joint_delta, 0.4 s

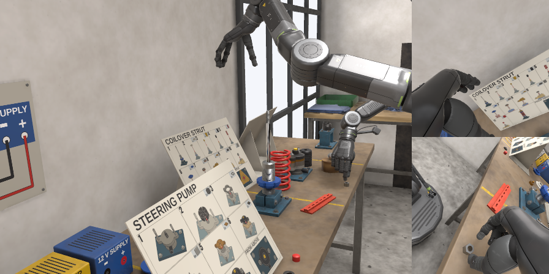R joints 65 77 -96 114 108 -42 -67, 306 -266 43, 0 0 -100, 6 100 0, 16, tips 15 25 125, 15 68 126, 6 44 74, -10 40 66, -21 39 59. L joints 105 3 -50 51 46 -101 35, 614 47 502, 0 0 -100, -100 0 0, 96, tips 15 12 123, 21 -106 124, 4 -106 125, -13 -107 122, -28 -104 102. Torso joints 320. Base. Camera 78 1254 567, 47 -85 -23, -88 -48 -5

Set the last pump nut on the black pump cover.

R467482493472501535478500t500501500i500500500m500500500r500500500l500500499 B500500500
